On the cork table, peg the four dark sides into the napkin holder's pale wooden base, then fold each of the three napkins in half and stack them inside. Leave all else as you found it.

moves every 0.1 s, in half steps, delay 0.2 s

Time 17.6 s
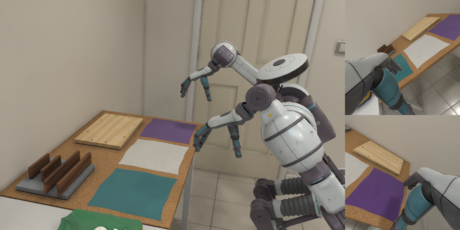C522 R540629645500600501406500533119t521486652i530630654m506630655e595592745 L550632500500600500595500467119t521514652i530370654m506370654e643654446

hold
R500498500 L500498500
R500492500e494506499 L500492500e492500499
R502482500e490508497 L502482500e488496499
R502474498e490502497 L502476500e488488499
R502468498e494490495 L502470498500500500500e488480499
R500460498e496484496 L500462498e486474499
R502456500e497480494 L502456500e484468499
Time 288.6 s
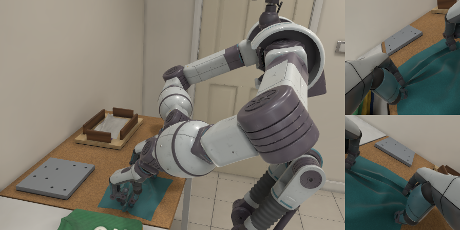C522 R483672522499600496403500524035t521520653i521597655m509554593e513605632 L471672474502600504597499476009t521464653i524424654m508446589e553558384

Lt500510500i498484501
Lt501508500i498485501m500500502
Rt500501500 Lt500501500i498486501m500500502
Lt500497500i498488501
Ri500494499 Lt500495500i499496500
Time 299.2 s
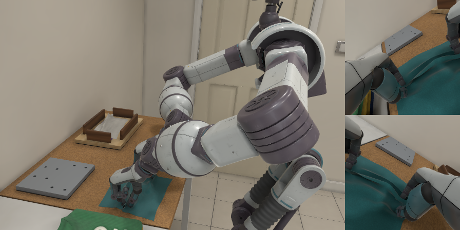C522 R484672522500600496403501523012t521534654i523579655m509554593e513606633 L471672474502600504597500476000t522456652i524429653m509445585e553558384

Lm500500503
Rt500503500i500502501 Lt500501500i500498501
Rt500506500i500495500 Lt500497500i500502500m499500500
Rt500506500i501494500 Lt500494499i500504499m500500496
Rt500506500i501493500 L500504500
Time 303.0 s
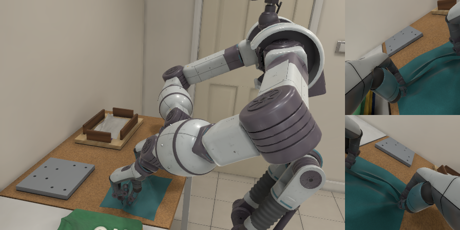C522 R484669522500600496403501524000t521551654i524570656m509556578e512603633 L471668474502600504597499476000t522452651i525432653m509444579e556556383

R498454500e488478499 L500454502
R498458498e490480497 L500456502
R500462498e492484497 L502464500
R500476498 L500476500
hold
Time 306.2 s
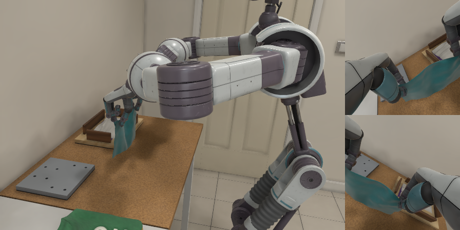C522 R465622583500600496403501523000t521551654i524570656m509556578e535571689 L454621535501600504597500477000t522452651i525432653m509444579e504550416

R467482601500498500500e564480552 L467482601e431494596
R463484601e558480545 L463484599500500502500e439494595
R457488597e551484537 L457486597e447494594
R452488592500500502500e542486528 L454490592e454496590
R446492585500500504500e532490521 L448492586502498504500e462500585
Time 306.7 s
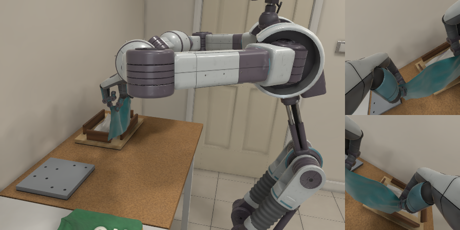C522 R456617610500600496402501522000t521551654i524570656m509556578e551565701 L446616562501600504598500478000t522452651i525432653m509444579e486548441

R444496581500500504500e525494514 L445498579e467504581
R441498579502500504500e515496509 L439498577502500504500e473502578
R437500577502500504500e508498505 L437500575502500504500e475504578
R435502574500500504500e502500500 L435502572501500506500e479506576
R433502574499502506500e498500498 L433502570501500506500e481508577
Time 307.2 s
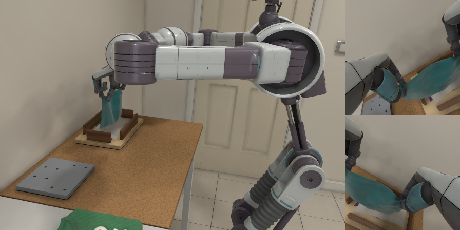C522 R442616632498600497402499521000t521551654i524570656m509556578e556563704 L431615584500600504598501479000t522452651i525432653m509444579e477548464

R435504570501502506500 L434502566501500506500e485508573
R440508563 L440508561e488512569
R450514546502500504500 L448516545502500504500e493514554
R459524530 L457526530e497518538
R469532515 L467532513e498520524
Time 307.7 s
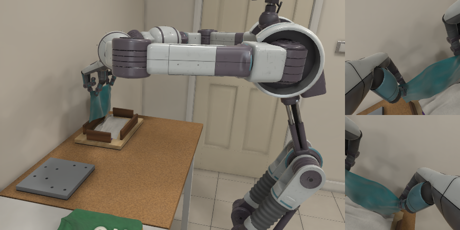C522 R425617650496600496402497522000t521551654i524570656m509556578e553564703 L414616602497600505598504479000t522452651i525432653m509444579e474550483

R473532508 L473532506
R484520501 L484520501
L494508497
R502500500
hold
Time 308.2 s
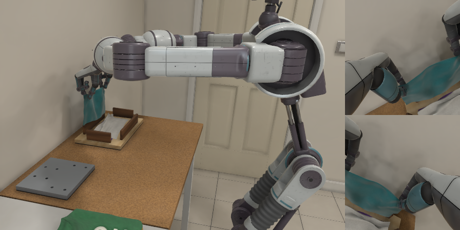C522 R418623653495600497402496521000t521551654i524570656m509556578e550566701 L407622605496600505598505479000t522452651i525432653m509444579e473554487

hold
hold
hold
hold
hold
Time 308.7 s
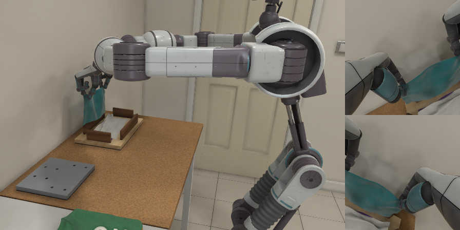C522 R418623653495600497402495522000t521551654i524570656m509556578e550566701 L408622605496600505598505479000t522452651i525432653m509444579e473554487

hold
hold
hold
hold
hold
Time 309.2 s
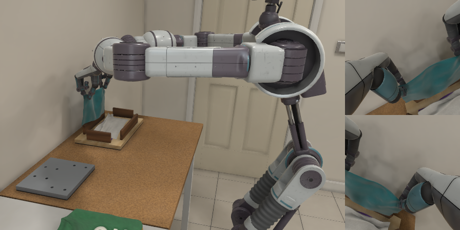C522 R418623653495600497402495522000t521551654i524570656m509556578e550566701 L408622605496600505598505479000t522452651i525432653m509444579e473554487

hold
hold
hold
R510510503498500498500 L510510503
R520520504498500496500 L520522506498500496500
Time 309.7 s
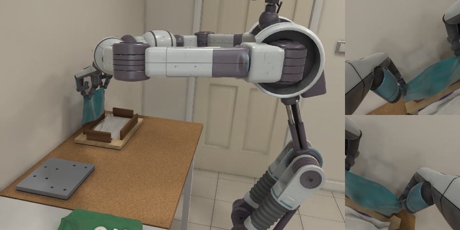C522 R418623653495600497402495522000t521551654i524570656m509556578e550566701 L408622605496600505598505479000t522452651i525432653m509444579e473554487

R520534506 L522536506
R516540503498500496500 L516540503498500496500
R520546498499500494500 L520546498499500494500e500516500
R527546494499500492500 L527546494499500492500e500514498
R537546491497500488500 L537544493499500490500e503518494
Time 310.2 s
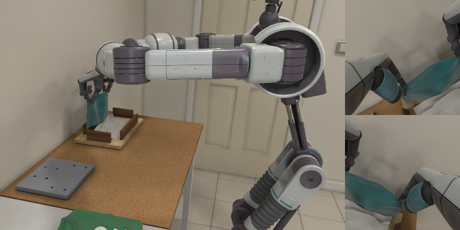C522 R423631654498600496402499522000t521551654i524570656m509556578e553570702 L412630606499600504598502479000t522452651i525432653m509444579e473558488

R543542492497500486500 L545544492497500486500e503520494
R549546490497500484500 L547546488495500484500e503520494
R551552489495500484500 L547550488495500484500e503522494
R545546490495500484500 L545546490497500484500e503520494
R541544490497500484500 L543544490497500484500
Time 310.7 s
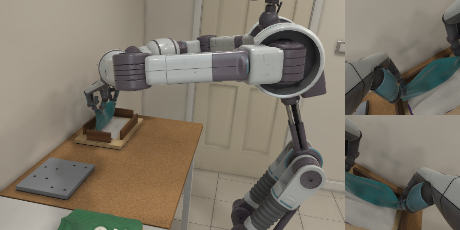C522 R434643652509599494403511522000t521551654i524570656m509556578e556573703 L423642603510599502597490479000t522452651i525432653m509444579e474564486

R539546489497500484500 L541546490495500484500
R537546491495500486500e504508500 L537546491495500484500
R531542493497500488500e502506498 L531542495497500488500
R524536496497500490500e500506498 L525538494499500490500
R521534494499500492500 L520534496499500492500
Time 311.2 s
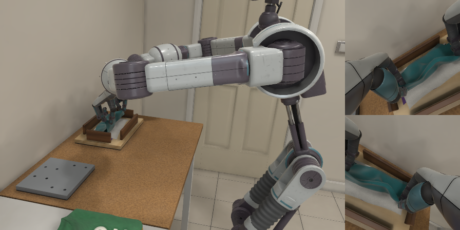C522 R445655649522597490405524521000t521551654i524570656m509556578e558575703 L434654601524597499595476480000t522452651i525432653m509444579e475569486

R518532496499500494500 L516530495499500494500
R510518497 L510516499
hold
hold
hold
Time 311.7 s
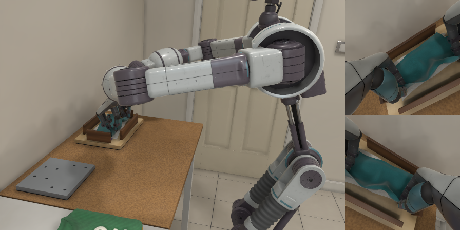C522 R450662648528596489407529521000t521551654i525570656m509556578e558577703 L439661600529596498594471480000t522452651i525432653m509444579e476573486

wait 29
R498500500t501508497i502488496m500500501 L498500500t500499500i500501500
R496500502t501495499i500501499m500499506 L496500500t500508501i499492501m500502504
R494500501t501480500i498517500m500498510 L494500501t500519502i498481502m500502511
R492500501t501475500i497524500m500497511 L494500501t500523502i497477502m500501508
R492500501t500478500i497521499m499500509 L494500501i498484501m500500505
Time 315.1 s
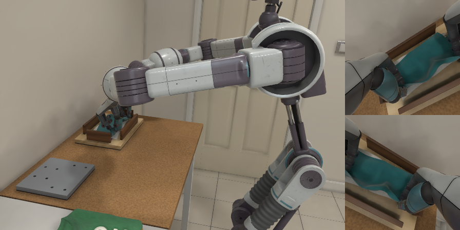C522 R449662649528596489407529521000t521548653i525569655m509555582e558577703 L438661600529596498594471480000t522456652i524428654m509446581e476573486

R494500501t499489500 L492500501m500500503
R494500501m500501502 L492500501m500500505
R494500501t500499500 L494500501
R494498501 L494500501
R494498501 L494498501
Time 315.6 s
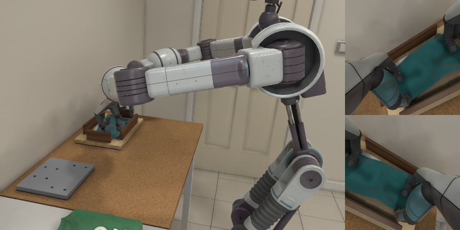C522 R447662649528595489407529521029t521523654i522592654m508554593e556577702 L436661601529596498594471480029t521476654i522408655m509446591e475573487

R492496503 L494496501
R492494503 L494494503
R494488501 L494490501e497488506
R496482500 L494482501
R496470500 L496468502
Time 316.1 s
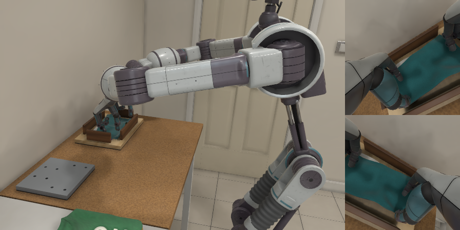C522 R445661649528595489407529521029t521524654i522593654m509554593e555577701 L435660601529596498594471480029t521477654i522408655m509446593e475572488

R498458500502500502500 L500458500500500504500
R500446500501500506500 L500446500501500506500
R502442500501498508500e515474515 L500442500501500508500e495466486
R504450500503500510500 L502450498501500508500e497468488
R502460500503500508500 L502460500501500508500
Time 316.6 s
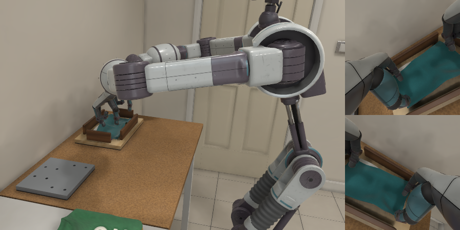C522 R445651649525596490406526521029t521524654i522593654m509554593e557573704 L434650601526597499595474480029t521477654i522408655m509446593e474566485

R500478500 L502478500
L500496500500502502500
hold
L498500502500500500500
R500500500500500502500
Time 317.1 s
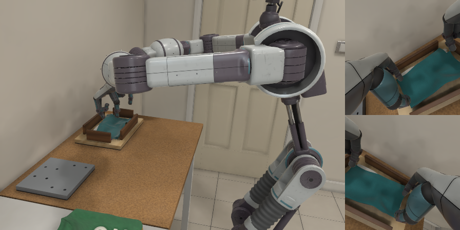C522 R445644649520598492405522521029t521524654i522593654m509554593e559570705 L434643601521598499596479479029t521477654i522408655m509446593e474563484

L502498500
L502498500
hold
L500498500
hold
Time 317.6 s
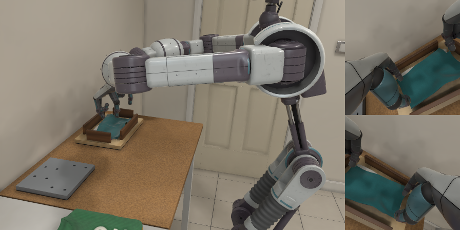C522 R445644649519598492404521521029t521524654i522593654m509554593e559570705 L434643601521598500596479479029t521477654i522408655m509446593e474563484

hold
hold
R498502504502496504500t500505499i500497500 L515492493502500502500
R493508505505492509500t500506500i500496501 L527482486501500506500
R491512507509488513500i500496500 L536476479501500508500
